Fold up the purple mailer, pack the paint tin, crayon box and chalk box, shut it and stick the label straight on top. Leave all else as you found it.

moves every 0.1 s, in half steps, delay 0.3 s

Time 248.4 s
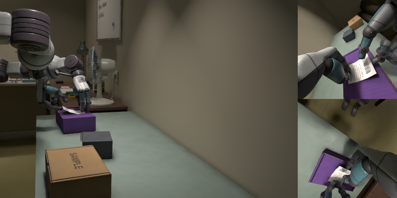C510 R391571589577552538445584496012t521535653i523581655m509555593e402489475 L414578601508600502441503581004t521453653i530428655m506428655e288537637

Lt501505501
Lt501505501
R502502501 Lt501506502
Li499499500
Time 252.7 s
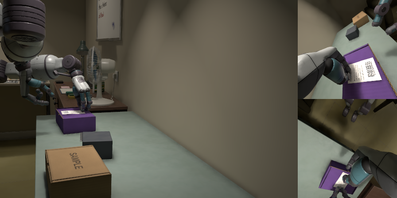C510 R381559566577552538445584496012t521535653i523581655m509555593e405480456 L415578602508600503433503575005t521454653i530428654m506429654e286538638

hold
Li500500501
hold
Lt501506501
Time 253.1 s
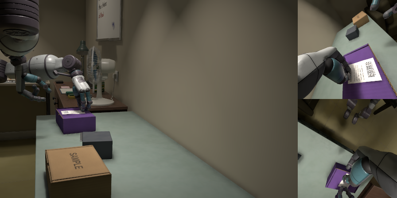C510 R381553556576552538445583496012t521535653i523581655m509555593e405478446 L415578601508600504433503575006t521455654i530428655m506429654e286538638

hold
L497516503i499500500
L486516499
L474514494501500503500i500500499
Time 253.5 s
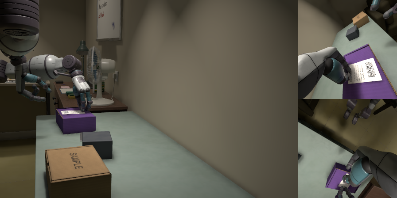C510 R382554557576552538445583496012t521535653i523581655m509555593e405478447 L415578601508600503433503575007t521456654i530429655m506429654e286538638

L469514490t502503501
L470512488
L473512487
L473512487
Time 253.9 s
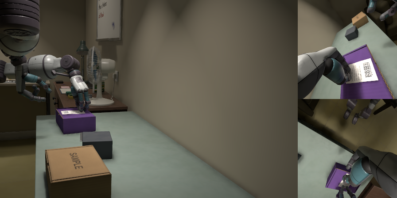C510 R382554557576552538445583496012t521535653i523581655m509555593e405478447 L411578600508600504433502575008t519457653i529429655m506429654e283539639

L472512485t505502500
L471512487t506502500
L473510487t506501500
L473510487t505501501
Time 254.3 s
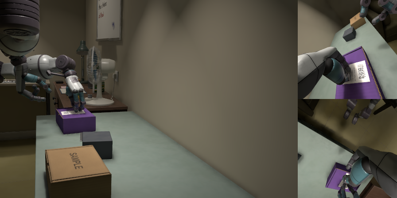C510 R382554557576552538445583496012t521535653i523581655m509555593e405478447 L405578597508600504433502575008t519457653i530429654m506429654e278539641

L473510487
L471510487t503501501
L471510487
L475510488t502502501
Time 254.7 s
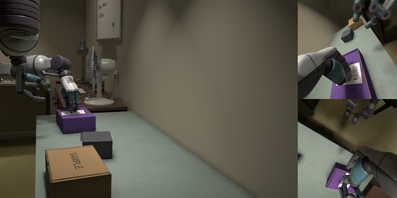C510 R382554557576552538445583496012t521535653i523581655m509555593e405478447 L400578595508600504433502575007t523456653i530429654m506429654e274540642

L484510492
L494510498
Lt502502501
hold
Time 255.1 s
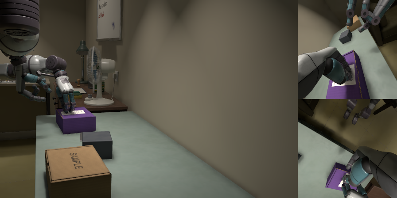C510 R382554557576552538445583496012t521535653i523581655m509555593e405478447 L395578592508600504433502575006t522455653i530429654m506429654e270541643

Lt502503501
hold
L498506499t501505500i500498500m500498500
L498490499t501509500i500495500m500495500
L497468503t501512500i500493500m500493500
L484442513t499507500
L466432521t499501500
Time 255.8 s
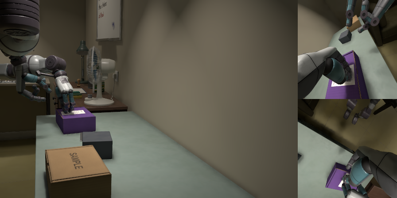C510 R382554557576552538445583496012t521535653i523581655m509555593e405478447 L395578592507600504434502575011t523458653i530427654m506427654e270541643

L448440534t499498500
L438450543
L433456547
L433456547e431462529
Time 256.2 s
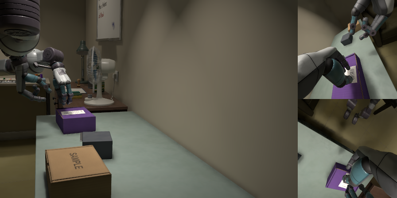C510 R382554557576552538445583496012t521535653i523581655m509555593e405478447 L389565597508600504433502575022t522464653i530422654m506421654e265535648

L435456546
L438456543
L449468532
L465476523
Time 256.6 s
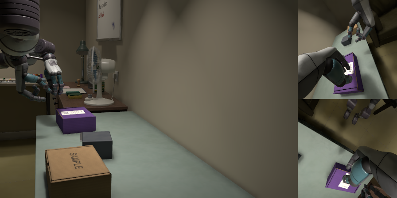C510 R382554557576552538445583496012t521535653i523581655m509555593e405477447 L374555607508600504433502575021t522463653i530422654m506421654e250528654

L484490513
hold
hold
hold
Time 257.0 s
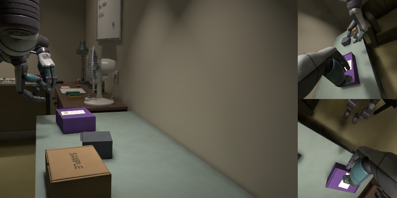C510 R382554557576552538445583496012t521535653i523581655m509555593e405477447 L366550612508600504433502575021t522463653i530422654m506421654e242524656

L500498500
hold
L500500500
hold
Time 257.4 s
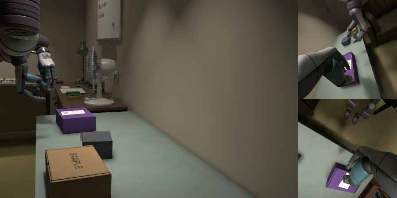C510 R382554557576552538445583496012t521535653i523581655m509555593e405477447 L366550612507600504433502575021t522463653i530422654m506421654e242524656

hold
hold
hold
hold
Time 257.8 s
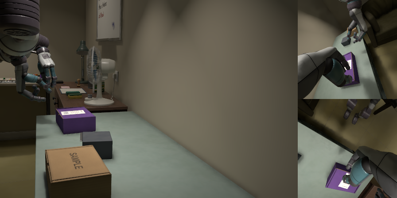C510 R382554557576552538445583496012t521535653i523581655m509555593e405477447 L366550612507600504433502575021t522463653i530422654m506421654e242524656

hold
hold
hold
hold
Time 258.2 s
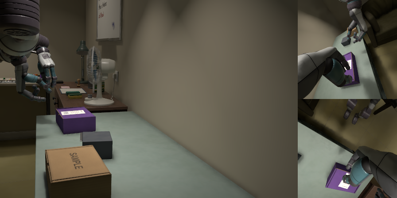C510 R382554557576552538445583496012t521535653i523581655m509555593e405477447 L366550612507600504433502575021t522463653i530422654m506421654e242524656

done
